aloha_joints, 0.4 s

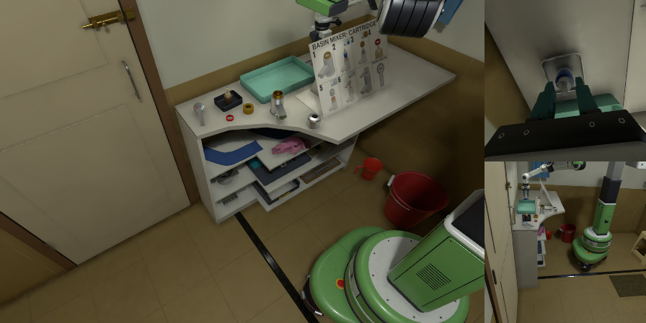R joints 54 80 -125 36 -66 62 73, 856 -351 872, 0 1 -100, -100 8 0, 36. Torso joints 522. Base. Camera 6 673 1587, 54 -35 -77, -58 -81 -4
[0.942, 1.399, -2.183, 0.629, -1.148, 1.083, 1.282, 0.38, 0.522, 0.000, 0.000, 0.000]

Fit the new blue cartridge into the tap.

[0.940, 1.395, -2.184, 0.626, -1.149, 1.079, 1.282, 0.38, 0.522, 0.000, 0.000, 0.000]
